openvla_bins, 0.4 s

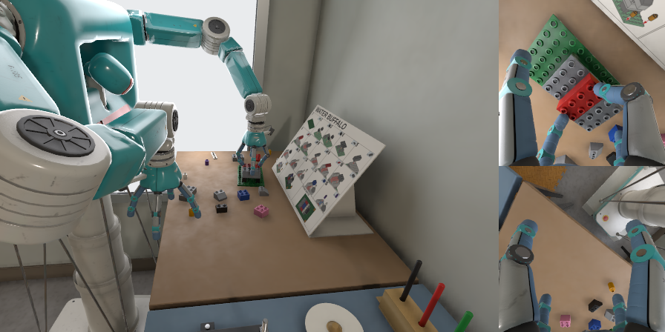R -188 104 617, -6 90 43, -5 -43 90, 126, tips 0 -73 123, 72 0 123, 0 72 123, -72 0 123. L 10 -10 1008, -8 90 42, 100 7 5, 49, tips 0 28 122, 79 0 121, 0 -34 123, -77 0 122. Base. Camera 478, 6 -90 -42

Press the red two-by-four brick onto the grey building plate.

128 128 128 128 128 128 255 128 128 128 128 128 128 128 128 128 128 128 128 129 124 126 129 128 127 68 128 129 129 128 128 128 128 128 128 129 128 128 128 128 128
